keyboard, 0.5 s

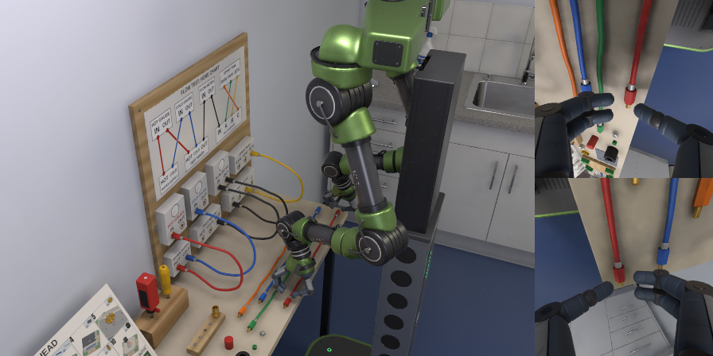R 262 1220 1681, -13 93 35, -88 -27 40, 24, tips 0 -21 130, 12 20 131, -12 20 131. L 54 1218 1222, -33 93 -13, 88 26 -39, 24, tips 0 21 130, 12 -20 130, -12 -20 131. Base. Camera 2106, 0 54 84, 100 1 0

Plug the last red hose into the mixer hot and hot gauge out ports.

R> a1 f18 w1 k2 q1 l4 x1 L> d1 f19 s2 k2 l3 x1
